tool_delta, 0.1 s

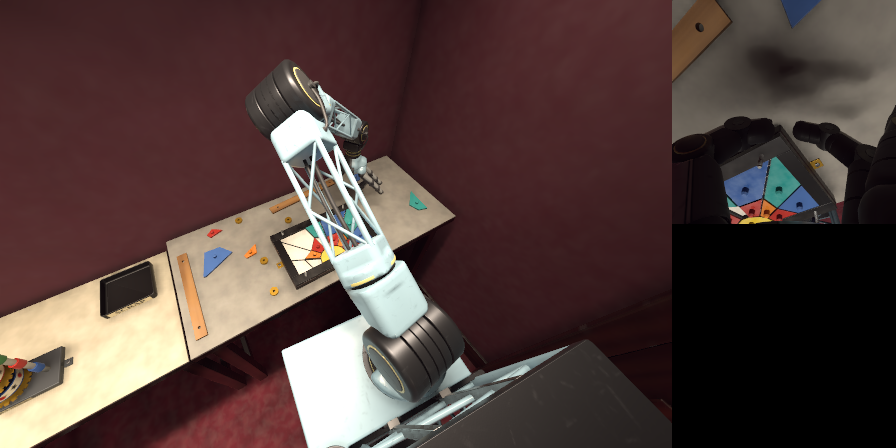R 69 783 818, 1 100 0, 100 -1 -8, 18, tips 0 -22 158, 30 122 159, 0 20 160, -30 125 156. Base. Head -24 52. Camera 1705, 0 79 62, 100 0 0

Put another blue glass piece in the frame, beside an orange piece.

R561506504501501522499t500500500i500504496m500500500r500500500 B500500500
